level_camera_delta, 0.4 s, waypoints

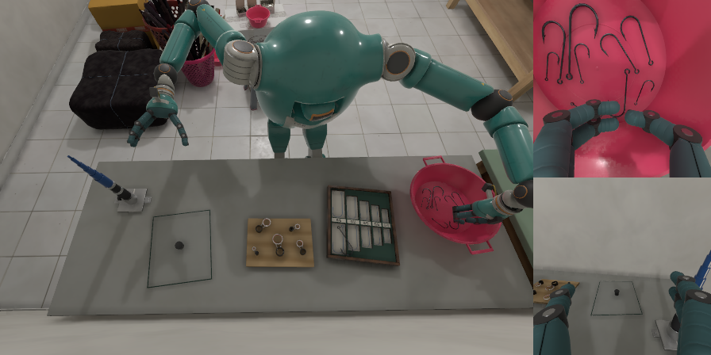R -323 581 404, 4 14 -99, -99 -12 -6, 126, tips 0 -75 146, 12 74 147, -12 74 147. L 655 793 221, -3 100 0, 97 3 -24, 6, tips 0 12 129, 12 -11 130, -12 -11 131. Base. Camera 1567, -1 90 44, 100 1 0

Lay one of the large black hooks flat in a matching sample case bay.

R500500500i500500500m500500500 L505534512500500500500t500500500i500500500m500501500
